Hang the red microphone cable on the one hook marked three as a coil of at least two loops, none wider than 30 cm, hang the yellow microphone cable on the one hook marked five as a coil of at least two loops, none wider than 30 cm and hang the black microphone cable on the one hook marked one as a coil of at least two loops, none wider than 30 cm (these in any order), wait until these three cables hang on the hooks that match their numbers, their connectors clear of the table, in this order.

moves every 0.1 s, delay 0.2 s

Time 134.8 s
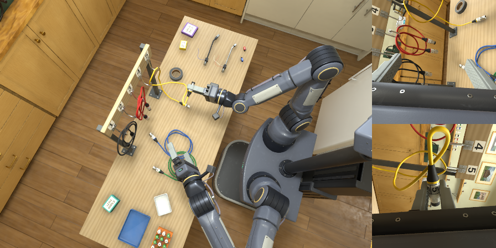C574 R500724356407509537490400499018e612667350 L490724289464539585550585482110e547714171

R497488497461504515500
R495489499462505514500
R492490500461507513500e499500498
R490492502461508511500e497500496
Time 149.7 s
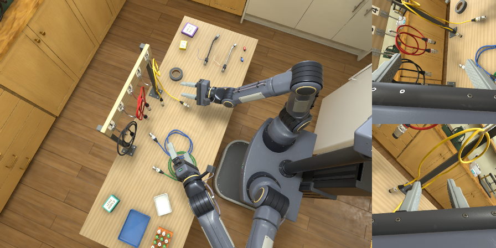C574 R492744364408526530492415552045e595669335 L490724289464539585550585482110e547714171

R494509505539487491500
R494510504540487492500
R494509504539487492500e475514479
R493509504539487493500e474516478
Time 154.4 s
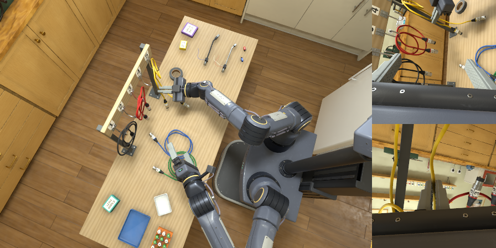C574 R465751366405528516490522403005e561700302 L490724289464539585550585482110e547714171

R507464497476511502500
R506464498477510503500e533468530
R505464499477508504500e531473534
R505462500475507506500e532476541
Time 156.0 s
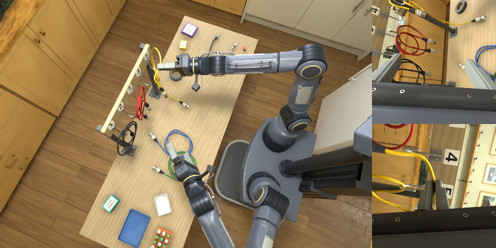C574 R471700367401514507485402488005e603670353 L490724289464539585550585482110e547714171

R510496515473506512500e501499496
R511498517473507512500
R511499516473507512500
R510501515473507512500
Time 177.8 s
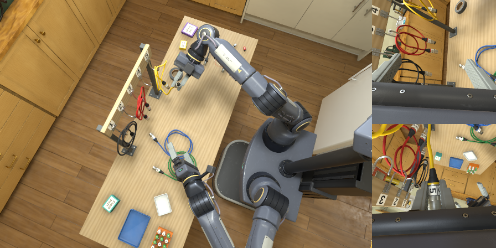C574 R487708349445558440584536458018e571683325 L490724289464539585550585482110e547714171

R504483518472508507500
R504486520472508507500e504497519
R505490521472507507500e503499517
R506492521472507507500e503500517
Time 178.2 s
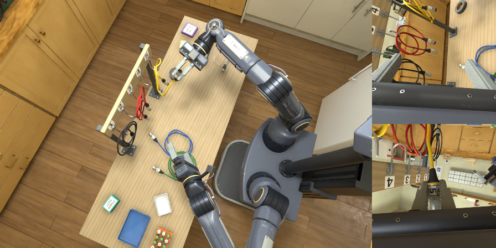C574 R488700358431520431572519434018e575680336 L490723289464539585550585482110e547714171

R505493520476506506500
R505494517480505505500
R504497510488503503500
R502498503495501501500
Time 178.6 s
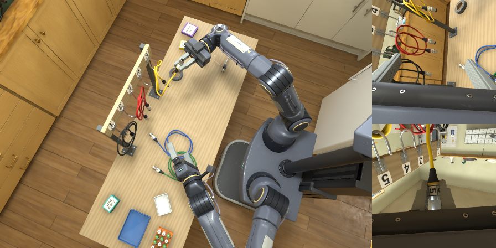C574 R490697365425492435566501424018e577679341 L490724289464539585550585482110e547714171

R501499500
hold
hold
hold
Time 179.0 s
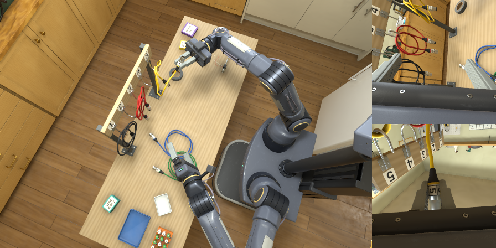C574 R490697367424485437564496423018e577679343 L490724289464539585550585482110e547714171

hold
hold
hold
hold
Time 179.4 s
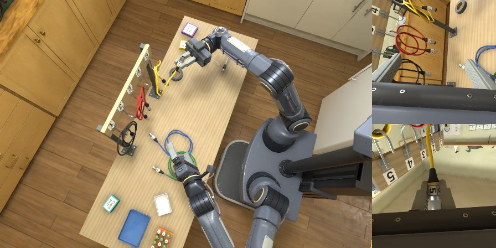C574 R490697367424485437564496423018e577679343 L490724289464539585550585482110e547714171

hold
hold
hold
hold
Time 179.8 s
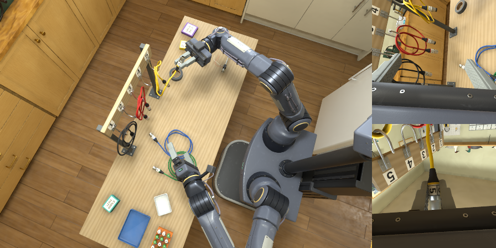C574 R490697367424485437564497423018e577679343 L490724289464539585550585482110e547714171

hold
hold
hold
hold
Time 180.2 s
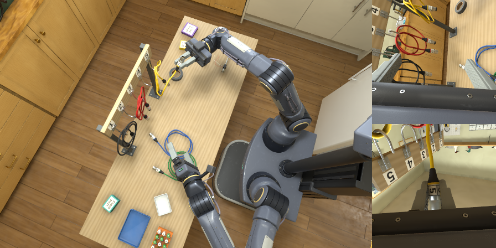C574 R490697367424485437564497424018e577679343 L490724289464539585550585482110e547714171

hold
hold
hold
hold
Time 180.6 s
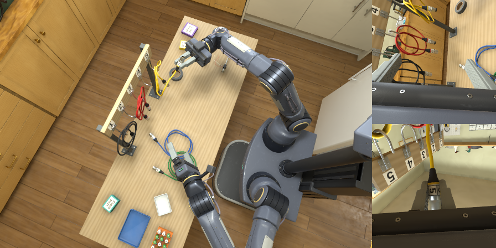C574 R490697367424485437564497423018e577679343 L490724289464539585550585482110e547714171

hold
L500501502500499499500
L499503503499498498500e495499503
L498505505499497496500e492500505
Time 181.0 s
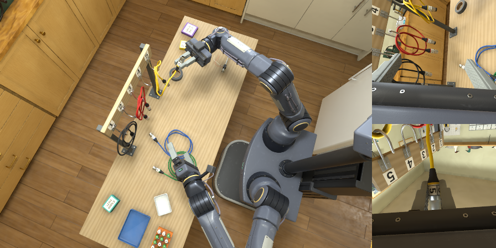C574 R490697367424485437564497423018e577679343 L490724289464539585550585482110e547714171

L496507506499496495500e491499506
L495509508499495495500e489498508
L494510510499494494500e487498509
L494510511500493493500e486498511
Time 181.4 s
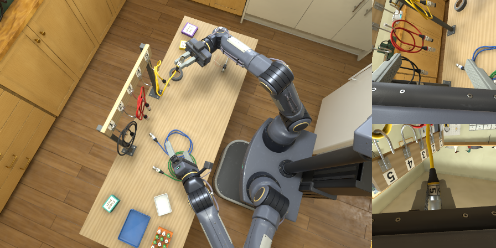C574 R490697367424485437564497423018e577679343 L488727291463543582556581483110e545713173

L492510512500491493500e485498513
L491510513500490493500e484497515
L491510515501489493500e483496517
L491509517502489494500e484495518
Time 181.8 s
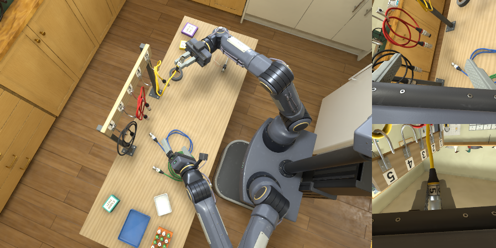C574 R490697367424485437564496423018e577679343 L485731296458547578566575490110e539712177

L491507518503489495500e484495520
L491505519504488495500e484494521
L492502520506488496500e485493522
L493499522508488497500
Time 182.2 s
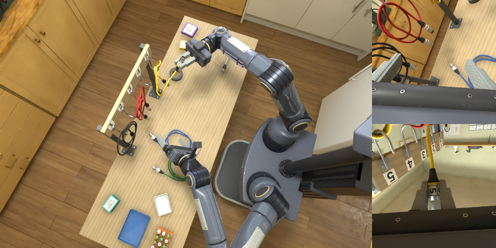C574 R490697367424485437564496423018e577679343 L480735304450549572572569503110e532711185

L494497524509489498500
L496494525510490499500e487493526
L498492525511491499500e490491525
L501488526513493499500e491492525
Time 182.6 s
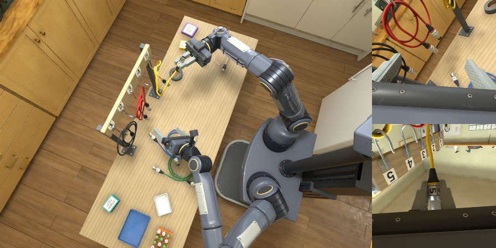C574 R490697367424485437564496423018e577679343 L477735315440542568573563526110e524707198

L503487527514494500500e492493524
L505486526514496500500e493493524
L508486525513498500500e495493522
L509485524513499500500e496494521
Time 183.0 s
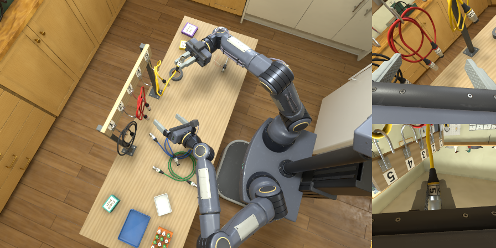C574 R490697367424485437564496423018e577679343 L477731325434531569570557542110e522704205

L510486523513500501500e497495520
L511487520511501500500e498495517
L512488518510501500500e498496515
L511489515509501500500e498497513
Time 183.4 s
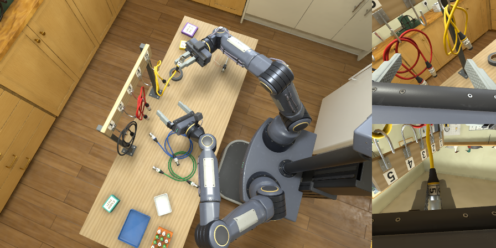C574 R490697367424485437564496423018e577679343 L480725335433517573570549552110e520702214

L510492512507502500500e499497510
L508494509505502500500e499498507
L505496505503501500500e499499505
L503497503502501500500e499500503
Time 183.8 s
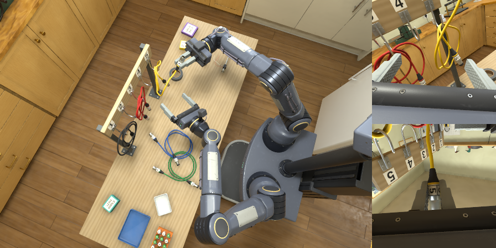C574 R490697367424485437564497423018e577679343 L485721341435508576571542556110e520699220

hold
hold
hold
L494500508500500502468
L487501516499500504460
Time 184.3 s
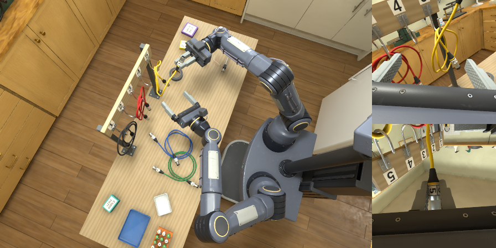C574 R490697367424485437564496423018e577679343 L485720342436507577572540556110e520699221

L484503520499500505460
L485502519499500505460
L487501517499500503460
L489500514500500502460
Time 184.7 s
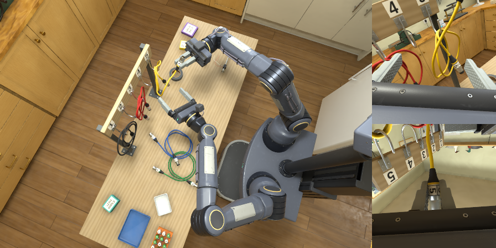C574 R490697367424485437564496423018e577679343 L480721348436505576570544556101e516703226

L491500512500500501460
L493500509500500500460
L496499505
hold
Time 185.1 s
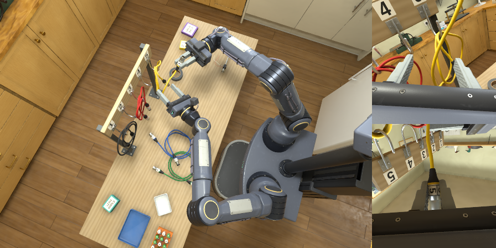C574 R490697367424485437564496423018e577679343 L475722355436503576568547556070e514706233

hold
L501499499500500501470
hold
L501499500500500500500
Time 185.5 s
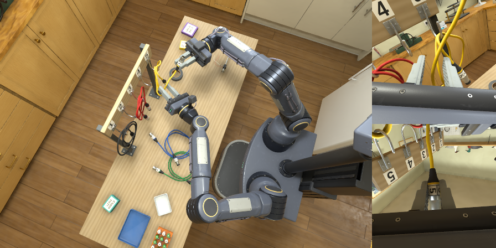C574 R490697367424485437564497424018e577679343 L474722356436504576569547556030e513706234

hold
L501499499
hold
hold
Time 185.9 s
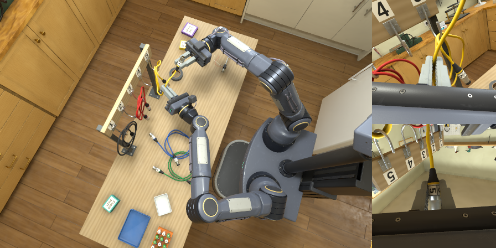C574 R490697367424485437564497424018e577679343 L474722356436503576568547556005e513706234

hold
R502499502494501500500 L501496500501499499500
R503499505487502500500 L501493501501499497500
R503500507482503501500 L502491502502499496500
R503501507479503501500 L502490502502499497500
R502502508478502500500e498503505 L502490501502499497500
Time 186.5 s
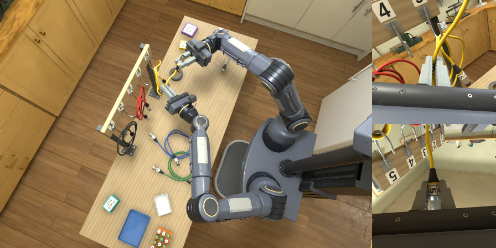C574 R490697368423480439563490423018e578679344 L474720357435504576569545557005e514705235

R502502508478502500500 L502490501502499497500
R501503507478502501500 L502491502502499497500
R501504507478501501500 L502490502502499497500
R500506507478500500500 L502490502502498497500
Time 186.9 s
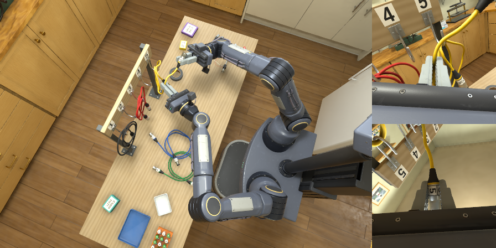C574 R491697372421461452561467428018e578679347 L474717357434505575570540559005e515703236

R500507506477500500500 L502490502502498497500
R499508506478499501500 L503491502502499497500
R498509505478498501500e491508504 L502491501502499497500
R498510505479498501500 L502491501501499497500
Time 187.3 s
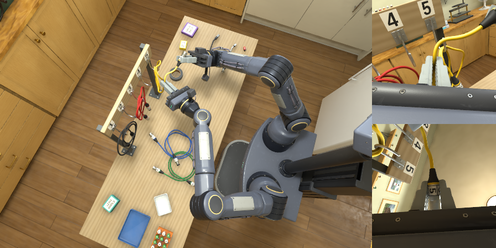C574 R491700376421447468560445442018e578680350 L474713358432507573570535562005e517701237

R498510504479498501500 L502491502502499497500
R498508504483498501500 L502491502502499497500
R498506503487498501500 L501492501502499497500
R500503501493499500500
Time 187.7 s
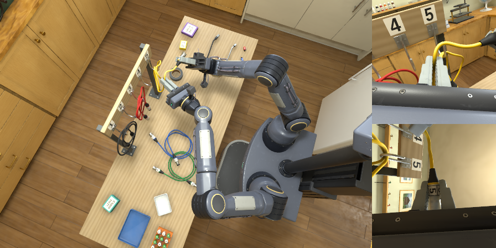C574 R490705379423437487563430466018e575684353 L474710359431508572571529564005e518699239

hold
L501499500
L501499500
hold
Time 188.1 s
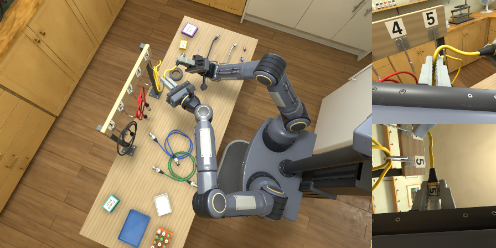C574 R490706380424436492564428473018e575684353 L474708359431509572571527565005e519699239

hold
R500499498
hold
R501499498
R501499498
hold
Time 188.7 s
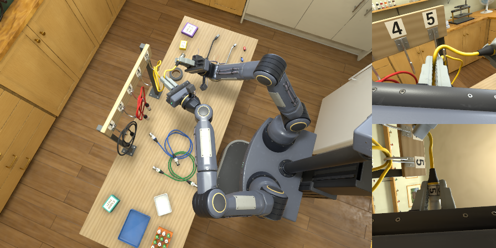C574 R490706379424436492564428473018e575684353 L474708359431509572571527565005e519699239

hold
R501499500500499500533
R502500501
R506504503
R512507505
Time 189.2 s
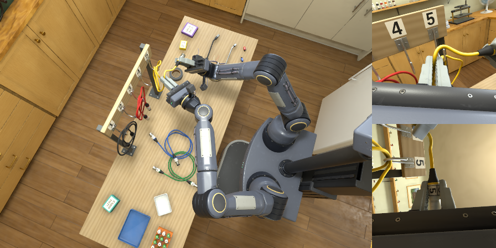C574 R490706379424436491564428474018e575684353 L474708359431509572571527565005e519699239

R518509508500500498500
R522509511501500496500
R526509513502500491500e513491503
R528509515502500486500e522485501
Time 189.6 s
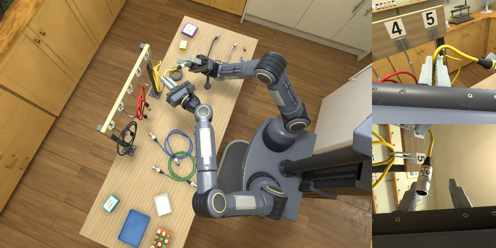C574 R495710382422438491562426474051e575684355 L474708360431509572571527565005e519699239

R529508514502500484500e528483501
R530508515502500483500e531483501
R531507516502500483500e533484500
R529507515502500484500e531487500
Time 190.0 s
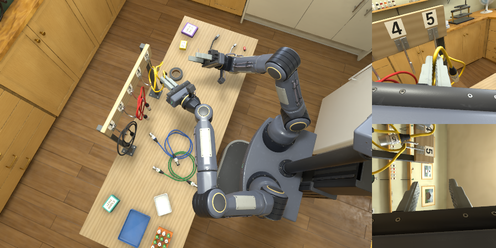C574 R509714389410458490543415471051e588676356 L474708360431509572571527565005e519699239

R526507513502500486500
R520505510502500489500
R511503505501500494500
hold
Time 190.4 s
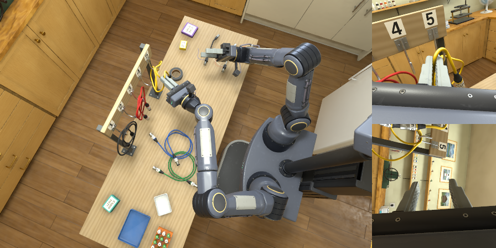C574 R518717395404475489527409469051e598672356 L475708360431509572571527565005e518699239

hold
hold
hold
hold
